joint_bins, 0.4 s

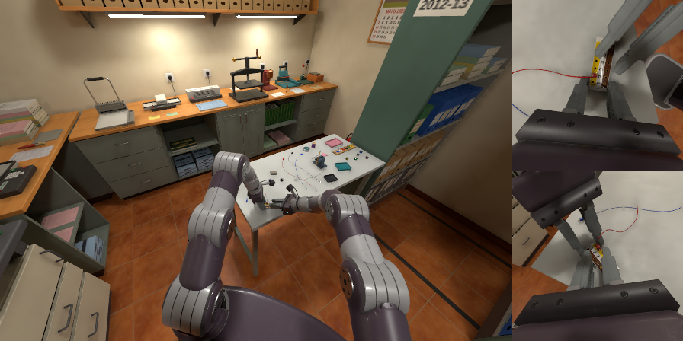R joints -17 65 8 73 92 48 41, 562 137 841, 16 83 -54, 98 -19 0, 19. L joints 8 57 2 85 32 37 74, 555 191 816, 11 -31 -95, -95 -32 0, 34. Torso joints 665. Base. Camera 23 30 1549, 70 26 -66, 35 -94 0

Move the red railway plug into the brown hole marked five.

123 136 125 118 130 128 133 52 128 128 128 128 127 129 129 0 128 128 128 128
